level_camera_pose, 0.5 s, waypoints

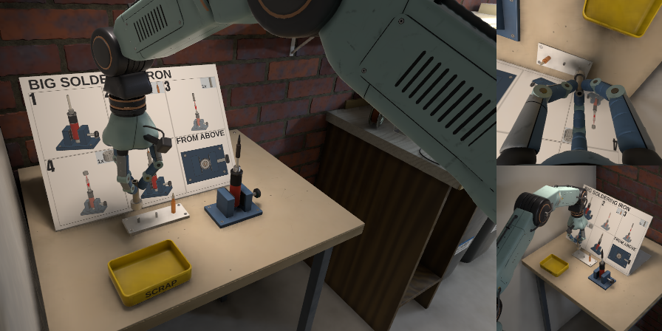R -185 389 585, 1 100 0, -92 1 -39, 8, tips 0 -11 146, 11 6 146, -11 6 146. Base. Camera 491, 4 49 87, 100 -9 0
R454597396501600500408501461008t500500500i500500500m500500500 B500500500

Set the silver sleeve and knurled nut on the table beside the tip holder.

R454605396501600500408501461000t500505497i494497496m507496496
